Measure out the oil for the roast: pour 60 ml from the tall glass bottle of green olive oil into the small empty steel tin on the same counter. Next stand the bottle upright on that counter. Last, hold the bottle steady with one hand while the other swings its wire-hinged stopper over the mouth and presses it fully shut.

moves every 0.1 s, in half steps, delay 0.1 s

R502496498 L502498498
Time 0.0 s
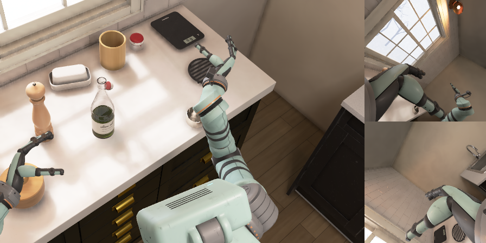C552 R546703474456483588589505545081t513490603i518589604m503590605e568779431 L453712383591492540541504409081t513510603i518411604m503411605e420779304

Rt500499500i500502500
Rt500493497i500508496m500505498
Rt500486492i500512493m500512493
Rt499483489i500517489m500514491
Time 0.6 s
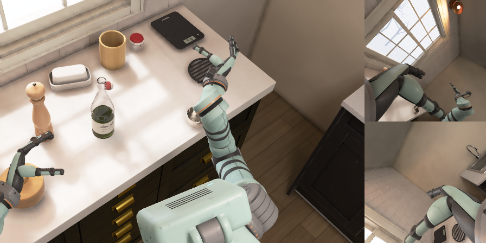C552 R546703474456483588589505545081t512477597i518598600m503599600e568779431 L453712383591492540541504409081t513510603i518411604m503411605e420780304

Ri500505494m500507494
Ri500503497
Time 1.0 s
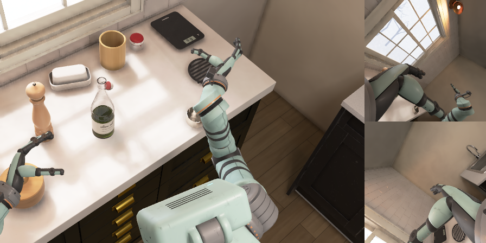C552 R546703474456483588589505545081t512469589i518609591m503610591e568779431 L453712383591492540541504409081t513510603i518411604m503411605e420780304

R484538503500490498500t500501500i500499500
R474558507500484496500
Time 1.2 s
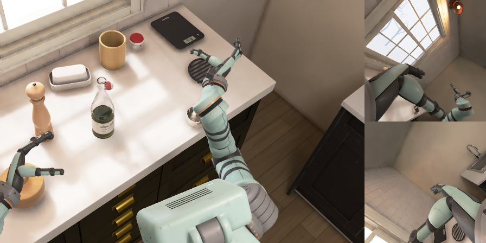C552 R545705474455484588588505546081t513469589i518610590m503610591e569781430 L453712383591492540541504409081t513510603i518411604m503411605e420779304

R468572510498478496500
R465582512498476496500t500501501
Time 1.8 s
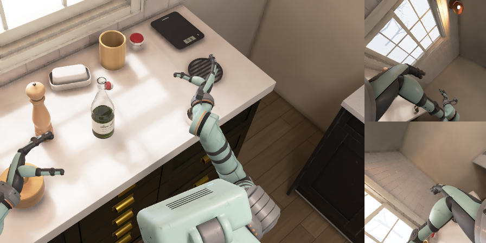C552 R533731479435487575575503566081t513472591i518608591m503609591e582797413 L454712383591493540541504409081t513510603i518411604m503411605e420779304

R461588514498474494500t500503502i500498501m500498501e528524452
R461588514498474496500t500499499i500499500
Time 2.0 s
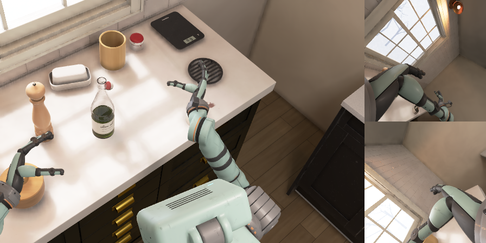C552 R528741480427489568568501573081t513473592i518608592m503609592e585801407 L453712383591492540541504409081t513510603i518411604m503411605e420779304

R461588514498476496500t500501501i500497502m500499501
R459588514500476494500t500499500i500500501m500499501
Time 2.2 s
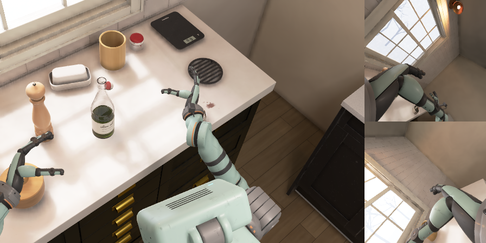C552 R523752482421491560561501580081t513473592i518607592m503608592e588803402 L453712383591492540541504409081t513510603i518411604m503411605e420779304

R459588514500474494500t500501501i500499501
R459588514498474494500t500499500i500501500m500499501e524490507
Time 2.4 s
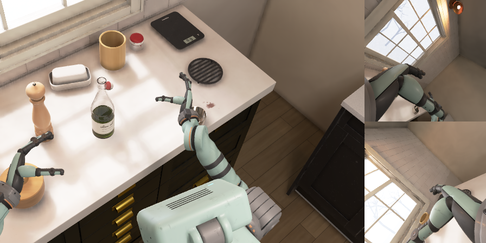C552 R518762483416492553553500585081t513473592i518606593m503608593e590804399 L453712383591492540541504409081t513510603i518411604m503411605e420779304

R461586514498476494500i500499500e527480523
R461588516500476494500t500499500i500498501e520476529
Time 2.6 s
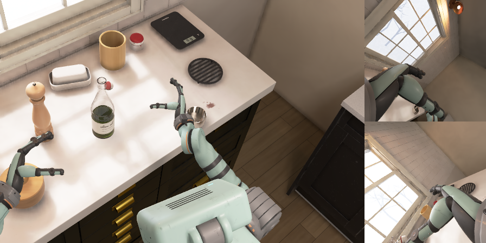C552 R513772485411494544544500590081t513473593i518606593m503607593e592803399 L453712383591492540541504409081t513510603i518411604m503411605e420780304

R459586516500476494500t500504503i500496503m500498501e504480532
R459586516500476494500t500501500i500500501m500499500e483490525
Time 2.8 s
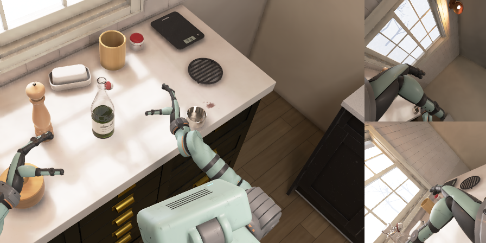C552 R508783486407496536536500593081t513472593i518605594m503607594e594801402 L453712383591493540541504409081t513510603i518411604m503411605e420779304

R459586516500480494500t500505503i500498501m500498501e461506512
R459582514500484496500t500499499i500501499m500500501 L500496496
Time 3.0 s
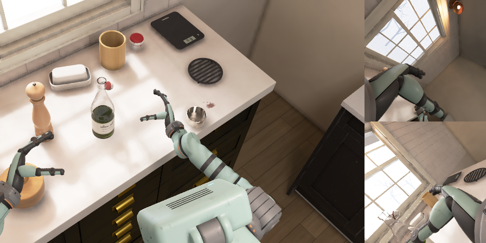C552 R504793488404497527527500596081t513474594i518604595m503606594e593800404 L454712383591493540541504409081t513510603i518411604m503411605e420780304

R458578510500490496500m500500501
R464566506500494496500t500498499
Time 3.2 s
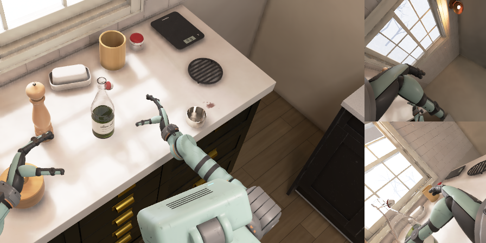C552 R499803489402499521521500598081t513476595i518603595m503605595e585803403 L454712383591493540541504409081t513510603i518411604m503411605e420779304

R472552501
R482532499
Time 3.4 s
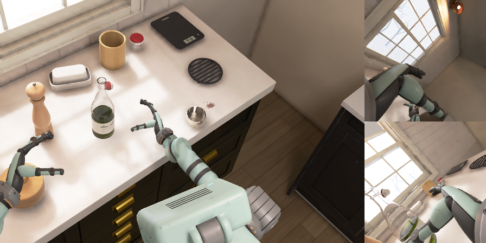C552 R495811490402500518518500598081t513474594i518604594m503606595e576805401 L453712383591492540541504409081t513510603i518411604m503411605e420779304

R494512498
hold
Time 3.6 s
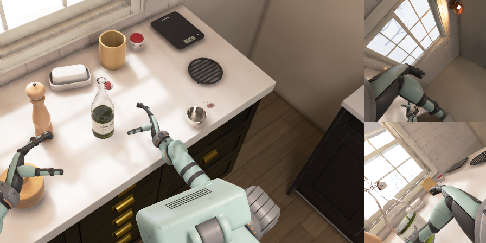C552 R492815490402500518518500598081t513474594i518604594m503606595e570806399 L453712382591492540541504409081t513510603i518411604m503411605e420779304

R502496500
Rm500499500
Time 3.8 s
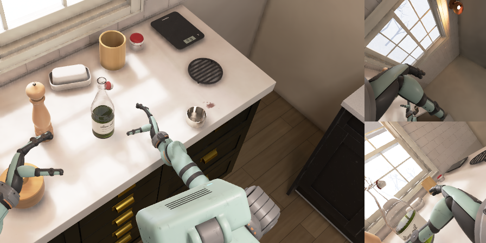C552 R492816490402500518518500598081t513474594i518604594m503606595e570807399 L453712382591492540541504409081t513510603i518411604m503411605e420779303

R484498503t500502501i500499500
R458500508t500509505i500495503m500496502
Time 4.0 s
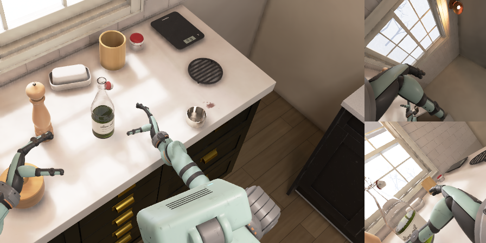C552 R492816491402500518518500598081t513474594i518604594m503606595e570807399 L453712382591492540541504409081t513510603i518411604m503411605e420779303

R435500515t500505503i500496503m500496503
R419502518m500496503
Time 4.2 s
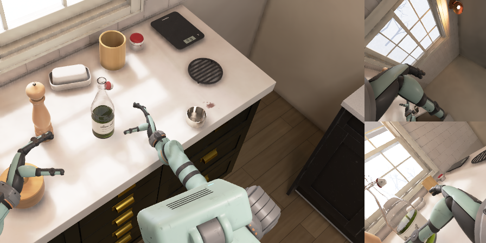C552 R488816492402500518518500598081t513476595i518603595m503604595e565806400 L454712382591493540541504409081t513510603i518411604m503411605e420779304

R417502516i500497502m500496503
R425500512i500496503m500496503
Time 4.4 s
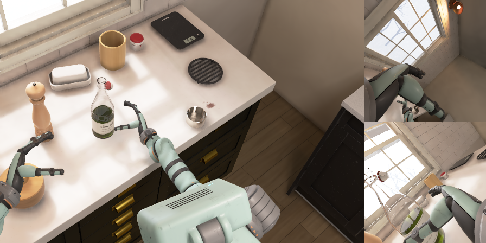C552 R479817494402500518518500598081t513480597i518601597m503602598e554803402 L453712383591492540541504409081t513510603i518411604m503411605e420779304

R440498509t500501501
R460496506t500502502m500498502
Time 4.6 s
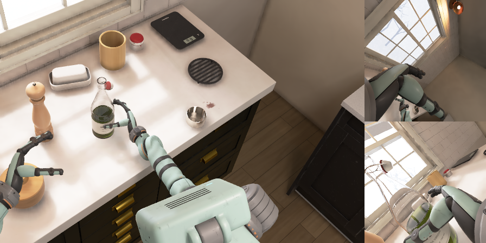C552 R470817496402500518518500598081t513480597i518599598m503599599e544798404 L453712383591492540541504409081t513510603i518411604m503411605e420779304

R478496501t500506503i500497502m500498501
Rt500500501i500499500m500499500
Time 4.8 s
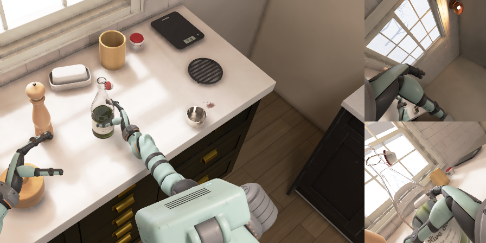C552 R465817497402500518518500598081t513480598i517597600m503598601e538793407 L453712382591492540541504409081t513510603i518411604m503411605e420779303

Rt500502501i500497502m500498501
Rt500503501i500496501m500498501
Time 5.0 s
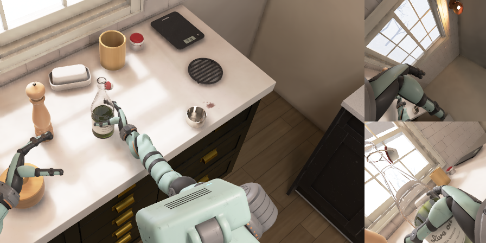C552 R464817497402500518518500598081t513483600i517596601m503597601e537792407 L453712382591492540541504409081t513510603i518411604m503411605e420779303

Rt500506501i500495502m500497501
Rt500507502i500495502m500496501
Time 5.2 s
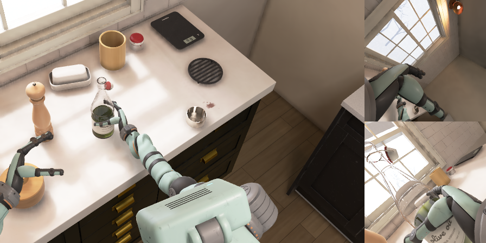C552 R464817497402500518518500598081t513483600i517594601m503596602e537792407 L453712382591492540541504409081t513510603i518411604m503411605e420779303

R502496498t500502502i500499502m500496503
hold
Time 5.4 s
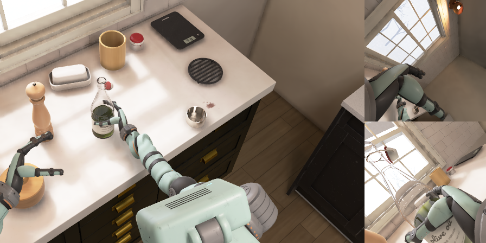C552 R464817497402500518518500598081t513488601i517591602m503594602e537792407 L453712382591492540541504409081t513510603i518411604m503411605e420779303

Rt500496499m500497502
Rt501497498i500500499m500495501
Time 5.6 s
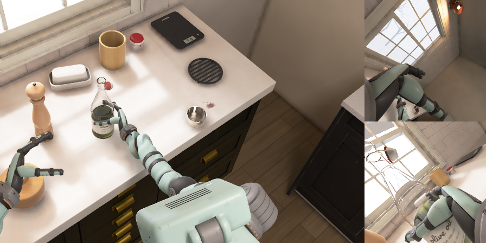C552 R464817497402500519519500598081t512487602i517593603m503592604e537792407 L453712382591492540541504409081t513510603i518411604m503411605e420779303

Rm500495501
hold
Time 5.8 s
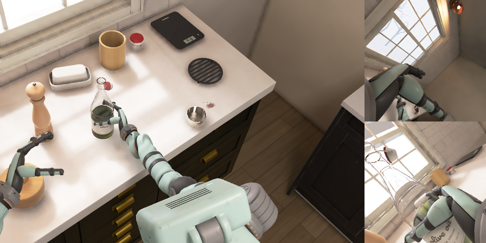C552 R464817497402500519519500598081t513485601i517593603m503590605e537792407 L453712382591492540541504409081t513510603i518411604m503411605e420779303

Rm500494500
hold
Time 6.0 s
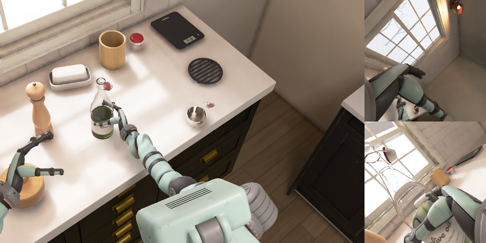C552 R464817497402500519519500598081t513484600i517591603m503587605e537792407 L453712382591492540541504409081t513510603i518411604m503411605e420779303

Rm500495500
Rm500495500
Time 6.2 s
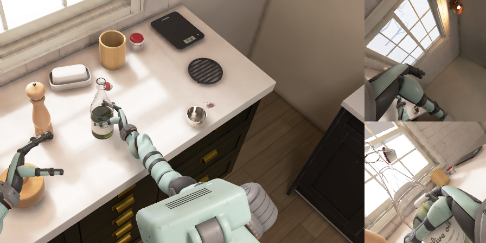C552 R464817497402500519519500598081t513483600i517591603m503583605e537792407 L453712382591492540541504409081t513510603i518411604m503411605e420779303

Rm500495500
Rm500495500
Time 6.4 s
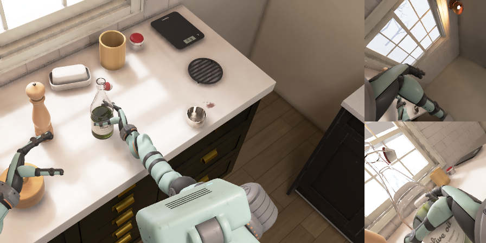C552 R464817497402500519519500598081t513483600i517591603m503581605e537792407 L453712382591492540541504409081t513510603i518411604m503411605e420779303

Rt500506502i500494502m500498500
Rt500507502
